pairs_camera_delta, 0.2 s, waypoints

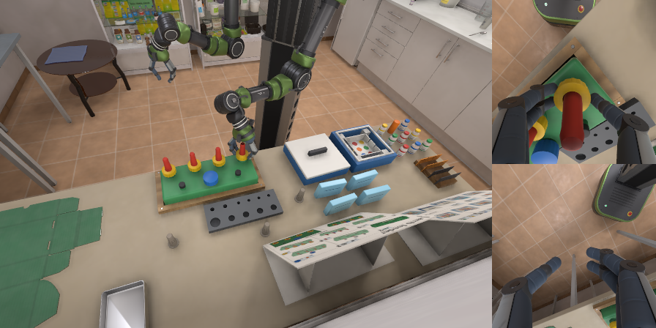R -384 -408 1086, -4 63 78, 99 14 -6, 37, tips 0 -28 146, 12 27 147, -12 26 147. L -13 -43 955, -4 64 77, 87 40 -29, 47, tips 0 32 146, 12 -33 147, -12 -33 147. Base. Camera 814, 4 -63 -78

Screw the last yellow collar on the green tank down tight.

R: position x=+1 y=+0 z=+0 rotation rx=+0.0 ry=-0.1 rz=+0.1 grip=+1 thumb thumb_x=+0 thumb_y=-1 thumb_z=+0 index index_x=+0 index_y=+0 index_z=+0 middle middle_x=+0 middle_y=+0 middle_z=+0 | L: position x=+0 y=+0 z=+1 rotation rx=+0.1 ry=+7.0 rz=+8.5 grip=-17 thumb thumb_x=+0 thumb_y=-14 thumb_z=-4 index index_x=+0 index_y=+11 index_z=-2 middle middle_x=+0 middle_y=+11 middle_z=-2 | base forward=+0 left=+0 turn_left=+0.0
